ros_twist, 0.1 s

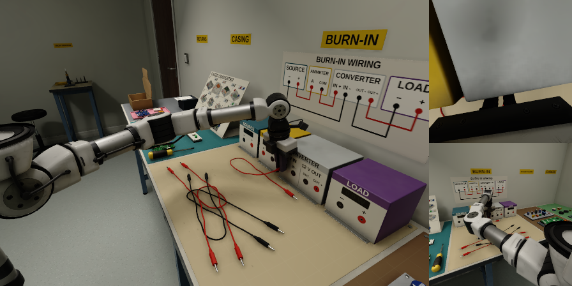R 906 -184 54, 17 -6 -98, -25 -97 1, 10. Base. Camera 307 -539 466, 58 69 -43, 76 -65 -2

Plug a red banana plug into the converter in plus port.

twist: {linear: {x: 0.000, y: 0.000, z: 0.000}, angular: {x: 0.00, y: 0.00, z: 0.00}}
gripper: {position: 0.025}
cmd_vel: {linear: {x: 0.000, y: 0.000}, angular: {z: 0.00}}
